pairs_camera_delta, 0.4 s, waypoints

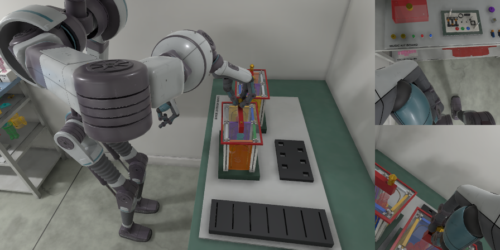R 184 -87 922, 16 77 62, 98 -5 -18, 0, tips 20 50 152, 35 67 155, 8 70 154. L -139 -2 1333, -58 80 15, -76 -46 -46, 0, tips 30 -55 100, 26 -60 154, 8 -54 93. Base. Camera 1635, -7 -75 -65

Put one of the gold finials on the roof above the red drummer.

R: position x=+1 y=+5 z=+5 thumb thumb_x=+3 thumb_y=+18 thumb_z=-7 index index_x=-4 index_y=-12 index_z=-5 middle middle_x=+0 middle_y=-9 middle_z=-4 | L: position x=+0 y=+0 z=+0 thumb thumb_x=+0 thumb_y=+0 thumb_z=+0 index index_x=+0 index_y=+1 index_z=+0 middle middle_x=+0 middle_y=+0 middle_z=+0 | base forward=+0 left=+0 turn_left=+0.0
